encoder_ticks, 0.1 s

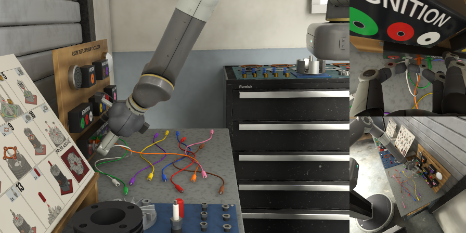R joints -52 74 -37 99 32 -15 103, 728 133 66, 69 -22 -69, 4 -94 34, 2, tips 0 -15 159, 30 95 177, 0 10 162, -30 96 176. Torso joints 903. Base. Camera 274 1131 411, 22 -94 -24, -97 -22 -3
1454,2886,1632,3177,2410,1873,3217,2,0,-15,159,30,95,177,0,10,162,-30,96,176,903,0,0,2048

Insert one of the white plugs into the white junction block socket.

1454,2887,1631,3175,2410,1873,3217,7,0,-18,159,30,95,176,0,13,162,-30,96,176,903,0,0,2048
